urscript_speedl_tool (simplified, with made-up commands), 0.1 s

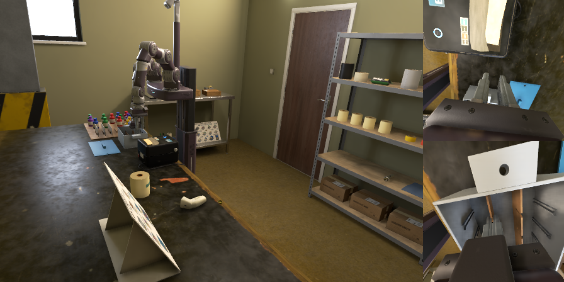R -510 690 1959, 0 100 0, -88 0 -47, 2. L -432 541 1730, 0 100 0, -88 0 -48, 22. Base. Camera 1622, 2 33 94, 100 -5 0

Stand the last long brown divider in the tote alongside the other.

right: speedl(in_tool([0.000, 0.000, -0.005, -0.01, 0.03, 0.01]), a=5)
right: rq_move(212)
left: speedl(in_tool([0.000, 0.000, 0.000, 0.00, 0.00, 0.00]), a=5)
left: rq_move(195)
set_base([0.000, 0.000, 0.00])
